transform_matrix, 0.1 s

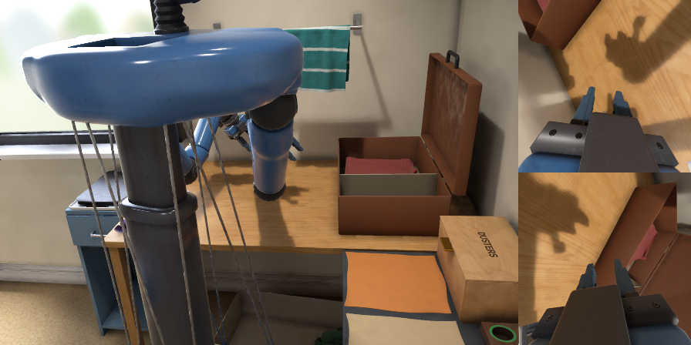R 590 -54 946, 42 -45 -79, 74 -33 59, 36. L 635 143 946, 33 -45 -83, -76 40 -52, 36. Base. Camera -836 -645 1516, 82 43 -38, 43 -90 -8
right matrix: 0.524 0.741 0.420 0.590 0.828 -0.328 -0.455 -0.054 -0.199 0.586 -0.785 0.946; gripper: 0.036
left matrix: -0.565 -0.758 0.327 0.635 -0.797 0.399 -0.453 0.143 0.212 -0.516 -0.830 0.946; gripper: 0.036
base: 0.000 0.000 0.000

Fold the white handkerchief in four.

right matrix: 0.523 0.742 0.419 0.591 0.829 -0.329 -0.453 -0.055 -0.198 0.584 -0.787 0.945
left matrix: -0.564 -0.758 0.326 0.636 -0.798 0.400 -0.450 0.142 0.211 -0.514 -0.831 0.945
base: 0.001 0.003 0.024
